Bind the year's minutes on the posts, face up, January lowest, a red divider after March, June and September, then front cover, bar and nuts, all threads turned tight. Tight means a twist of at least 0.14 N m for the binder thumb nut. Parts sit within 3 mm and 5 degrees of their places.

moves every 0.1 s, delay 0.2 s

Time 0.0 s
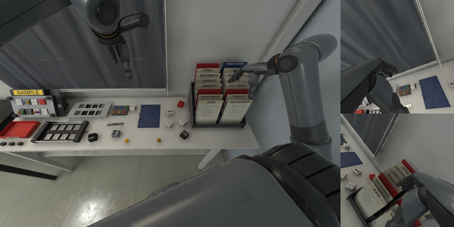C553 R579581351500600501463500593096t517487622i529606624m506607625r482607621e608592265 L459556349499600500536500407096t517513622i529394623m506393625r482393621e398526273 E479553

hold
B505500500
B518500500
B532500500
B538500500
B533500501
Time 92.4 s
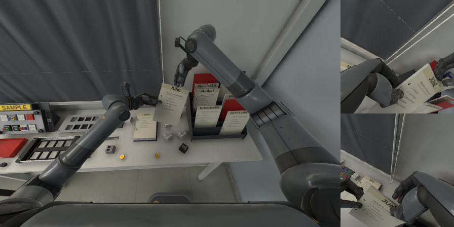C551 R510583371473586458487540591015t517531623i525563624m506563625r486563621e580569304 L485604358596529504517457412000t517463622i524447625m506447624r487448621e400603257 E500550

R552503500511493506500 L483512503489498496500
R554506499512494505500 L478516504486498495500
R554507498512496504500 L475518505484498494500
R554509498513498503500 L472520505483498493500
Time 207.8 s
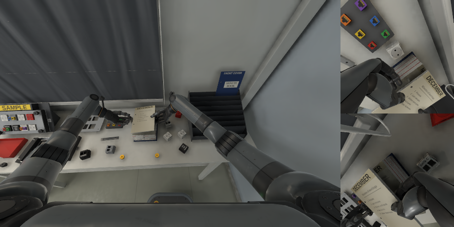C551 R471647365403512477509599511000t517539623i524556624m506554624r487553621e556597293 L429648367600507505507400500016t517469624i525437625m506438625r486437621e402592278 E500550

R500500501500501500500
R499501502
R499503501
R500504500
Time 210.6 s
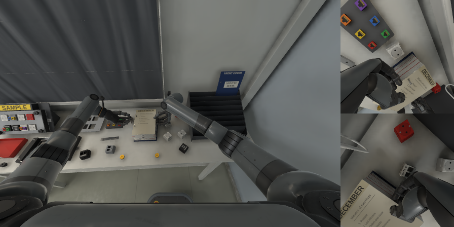C551 R478652366413549497549587502013t517532623i525562625m506562624r486563621e559596293 L429648367600507505507400500016t517469624i525437625m506438625r486437621e402592278 E500550

R503484500505494496500 L502478499501501500500
R505477500507492494500 L505470499504502500500
R506471501508490492500e511487509 L511469498508502501500e484497483
R508468502509488492500e511484511 L517471497512502502500
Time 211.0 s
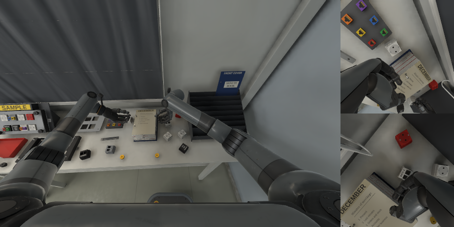C551 R480646366416554494553584510015t517531624i525563625m506563624r486563621e563595294 L430641366600507504507400499019t517471624i525436625m506436625r486435621e399591276 E500550

R513468504509486492500 L522475496515503503500
R519470506509486493500 L524478496517504503500
R527473511508485495500 L526481496518504503500
R534477515507484497500 L525481496518504503500
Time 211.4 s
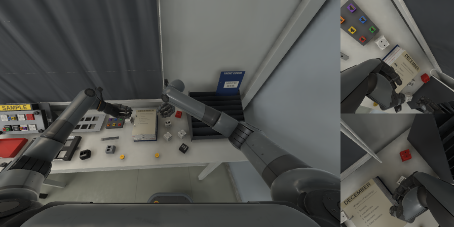C551 R485633367425565487559574531015t517531624i525563625m506563624r486563621e567589298 L438630365599510502511403479019t517471624i525436625m506436625r486435621e393591268 E500550

R540477517507484497500 L526481496518504503500
R542476518506484498500 L525481496517504503500
R541472517506485498500 L525480495518504503500
R537469516507487498500e521479502 L525480496518504503500
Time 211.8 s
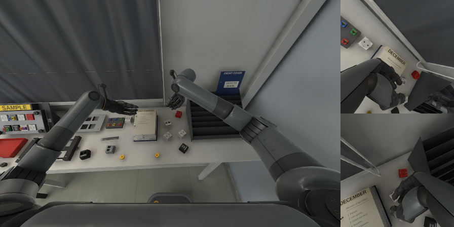C551 R500623373433571478554567552015t517531624i525563625m506563624r486563621e576583299 L449622363599515499513413453019t517471624i525436625m506436625r486435621e391593261 E500550

R534466514507488498500 L525481496518503502500
R533463513507489499500 L526481496518503502500
R533462513508490499500 L526482495517504503500
R534463514509490498500 L525481495517504503500
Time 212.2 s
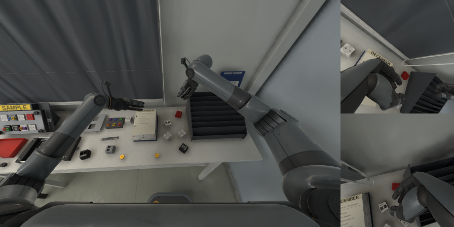C551 R517609380440575473544559568015t517531624i525563625m506563624r486563621e585574300 L460613362598520498513429431019t517471624i525436625m506436625r486435621e392595257 E500550

R536469514509490497500 L523483496516503503500
R538477515510490496500 L519485497514503502500
R540483516513490495500 L514490497510502501500
R542488516515490495500 L509494498506501501500
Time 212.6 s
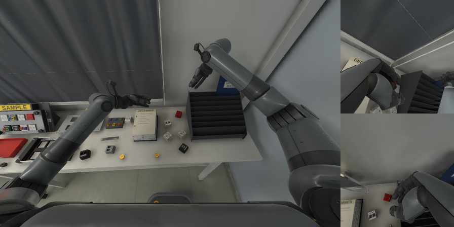C551 R532595386447581474534548581015t517531624i525563625m506563624r486563621e591567299 L470606360597525499512449415019t517471624i525436625m506436625r486435621e393597256 E500550

R542491515515491495500 L504497499
R540492515514492494500
R538493514514493493500 L500500500
R536493513515494492500e516496487
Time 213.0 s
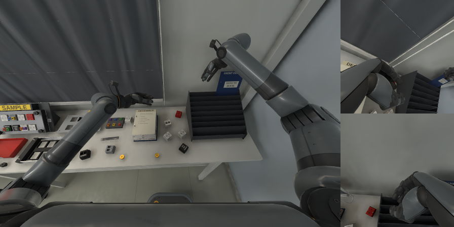C551 R551590394457589486524527593015t517531624i525563625m506563624r486563621e598565295 L474603359596527499511456411019t517471624i525436625m506436625r486435621e394598255 E500550

R536494513516495492500
R536493512516495491500
R536493512515495491500
R534494512515495491500
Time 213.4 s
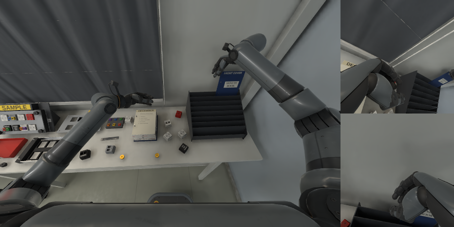C551 R567587400468595503517503599015t517531624i525563625m506563624r486563621e605563290 L474603359596527499511456411019t517471624i525436625m506436625r486435621e394598255 E500550

R533495512515496490500
R532494511515497490500
R532494511515497490500
R531495510514497489500
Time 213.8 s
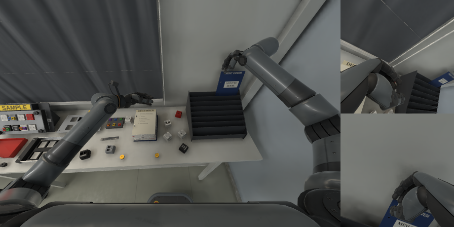C551 R582584406482596523508479597015t517531624i525563625m506563624r486563621e609564285 L474603359596527499511456411019t517471624i525436625m506436625r486435621e394598255 E500550

R528495509513497490500
R523496508511498492500
R516498506508499494500
R510499504505499496500
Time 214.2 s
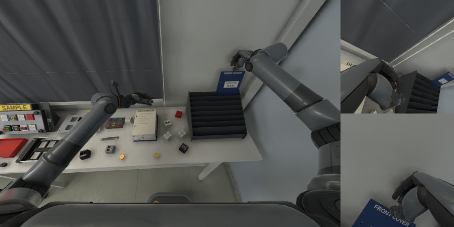C551 R595582411494591541499459591015t517531624i525563625m506563624r486563621e612565282 L474603359596527499511456411019t517471624i525436625m506436625r486435621e394598255 E500550

R505499502
hold
hold
hold
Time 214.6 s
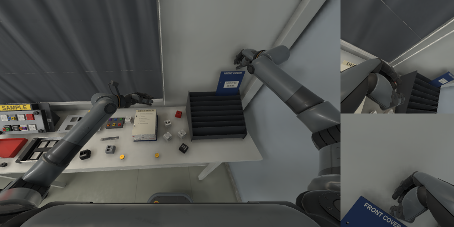C551 R599581413498589546496454589015t517531624i525563625m506563624r486563621e612565281 L474603359596527499511456411019t517471624i525436625m506436625r486435621e394598255 E500550

R499506501 L500500500501501500500
R500513502501500500500
R500519503e498506500
R500521503
R500521501 L500500500500500499500
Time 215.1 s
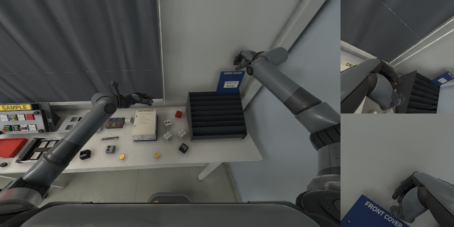C551 R599584413498588547496453588015t517531624i525563625m506563624r486563621e612567281 L474603359596527498511456411019t517471624i525436625m506436625r486435621e394598256 E500550

R500519500
R500515499498500499500
R500510498495499499500t500503500i500497500m500498500r500498500
R500504497490500500500t500505500i500495500m500496500r500495500
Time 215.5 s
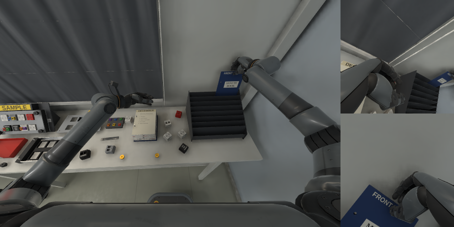C551 R599593414498588547496453588015t517531624i525563625m506563624r486563621e611570281 L474603359597526499510456411019t517471624i525436625m506436625r486435621e394599255 E500550

R500500497486500500500i500495500m500496500
R499498497486500499500t500505500i499495500m500496500r500495500
R499499498489500499500t500501500i499495500m500496500r500499500
R499500499494500500500t500499500i499494500m500496500r500501500
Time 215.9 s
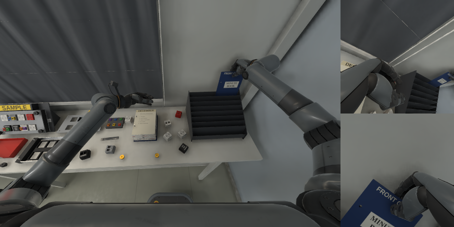C551 R599596413498594535496465594008t517535624i525558625m506559624r486559621e609566284 L474603359597526499510456411019t517471624i525436625m506436625r486435621e394599255 E500550

Ri500499499m500495500
Rm500495500
R501499500t502514496i499492497m500498499r500498499
R500495500t503526490i499485495m500496497r500496499
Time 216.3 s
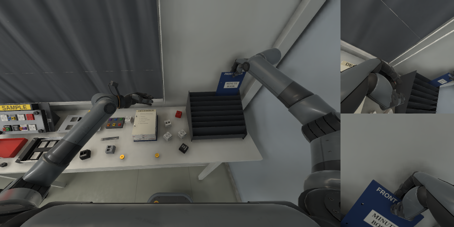C551 R599595412499597525495475597004t516534624i524554625m506555625r486559621e608564287 L474603359597526499510456411019t517471624i525436625m506436625r486435621e394599255 E500550

R500490500499500500500t504534484i498480492m500493495r500496498
R499479499t505531485i498480491m500492495r500497499
R499470499499500499500t505531485i498479490m500491495r500497499
R499461499499500499500r500498499
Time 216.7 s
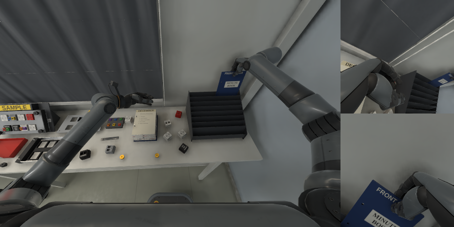C551 R599594411499597524495476597000t516538623i524553625m506554624r487556620e608563287 L474603359597526498510456411019t517471624i525436625m506436625r486435621e394599255 E500550

R499455499498499500500
R499451499497499500500
R499448499497500500500e493472512
R499446499496500500500
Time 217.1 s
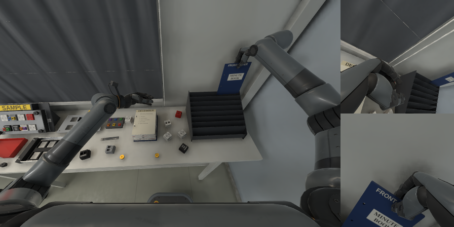C551 R599578411499598522495478598000t516538623i524552625m506553624r487556620e607556289 L474603359597526498510456411019t517471624i525436625m506436625r486435621e394599255 E500550

R499446499496500500500
R496449499496500500500
R494455498496500500500
R487468495495500500500
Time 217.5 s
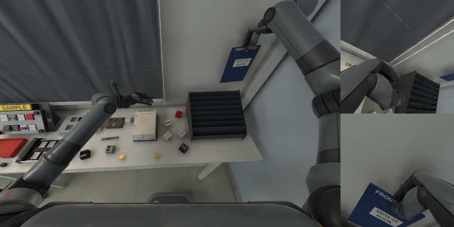C551 R599555411499599516495484599000t515538623i524551624m506553624r487556620e602544295 L474603359597526499510456411019t517471624i525436625m506436625r486435621e394599255 E500550

R478481490495500501500
R468497486494500502500t507532485m500492496r500499500
R463508483493501503500
R458515481492501504500e508508494
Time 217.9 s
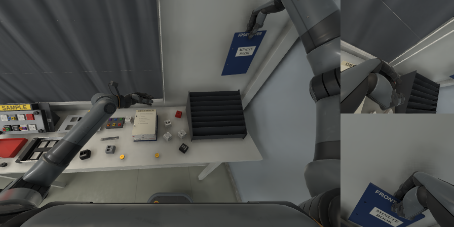C551 R593541408498600509495491599000t515538623i524551624m506553624r487556620e596536299 L474603359597526498510456411019t517471624i525436625m506436625r486435621e394599255 E500550

R456516480493501504500e507509496
R456517480493500504500e504510498
R456517480492500504500
R456516480492500504500
